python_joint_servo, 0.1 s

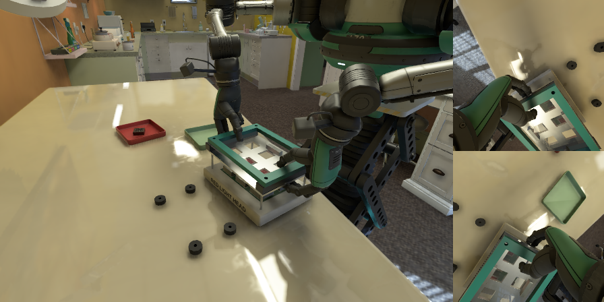R joints 95 45 -106 108 -88 73 -24, 427 -88 101, -1 67 -74, -10 -74 -66, 36, tips 16 22 125, 24 73 125, 6 72 125, -10 40 66, -22 39 60. L joints 91 53 -106 108 -81 60 -38, 426 88 94, -3 -83 -55, 8 -55 83, 28, tips 16 -27 124, 24 -69 126, 6 -70 125, -10 -43 56, -22 -42 51. Torso joints 304. Base. Camera 780 372 380, -51 -72 -47, -82 58 1
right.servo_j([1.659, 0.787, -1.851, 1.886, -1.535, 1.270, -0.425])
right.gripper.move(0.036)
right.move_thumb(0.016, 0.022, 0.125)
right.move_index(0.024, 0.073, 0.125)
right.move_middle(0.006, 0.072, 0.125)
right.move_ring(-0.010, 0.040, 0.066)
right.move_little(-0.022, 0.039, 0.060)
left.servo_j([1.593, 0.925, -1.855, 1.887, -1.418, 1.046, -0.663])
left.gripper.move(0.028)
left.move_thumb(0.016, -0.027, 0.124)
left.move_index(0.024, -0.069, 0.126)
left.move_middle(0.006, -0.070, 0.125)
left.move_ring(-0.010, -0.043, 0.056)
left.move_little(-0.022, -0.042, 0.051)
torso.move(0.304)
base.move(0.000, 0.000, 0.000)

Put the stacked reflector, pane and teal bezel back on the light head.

right.servo_j([1.657, 0.774, -1.857, 1.881, -1.542, 1.276, -0.412])
right.gripper.move(0.021)
right.move_thumb(0.019, 0.036, 0.122)
right.move_index(0.023, 0.062, 0.123)
right.move_middle(0.007, 0.065, 0.123)
right.move_ring(-0.010, 0.040, 0.065)
right.move_little(-0.021, 0.039, 0.060)
left.servo_j([1.600, 0.928, -1.857, 1.887, -1.422, 1.058, -0.658])
left.gripper.move(0.013)
left.move_thumb(0.019, -0.044, 0.119)
left.move_index(0.022, -0.060, 0.123)
left.move_middle(0.005, -0.060, 0.121)
left.move_ring(-0.011, -0.043, 0.056)
left.move_little(-0.021, -0.041, 0.051)
